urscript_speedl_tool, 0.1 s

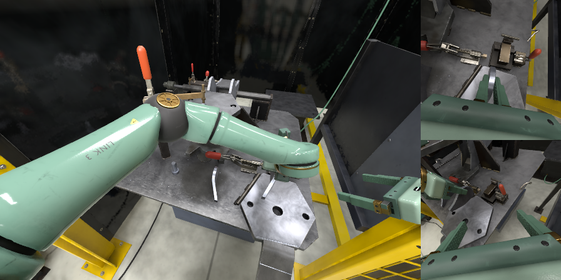R 396 380 240, -37 63 68, 88 0 48, 110. L 223 433 344, 16 83 53, 95 0 -30, 12. Base. Head 17 41. Camera 564, 0 66 75, 100 0 0

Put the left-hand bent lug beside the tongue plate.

speedl(in_tool([0.000, 0.000, 0.000, 0.00, 0.00, 0.00]), a=5) # right
rq_move(0) # right
speedl(in_tool([0.015, 0.030, 0.104, 0.01, -0.05, 0.00]), a=5) # left
rq_move(255) # left
set_base([0.000, 0.000, 0.00])
set_head([0.00, 0.00])
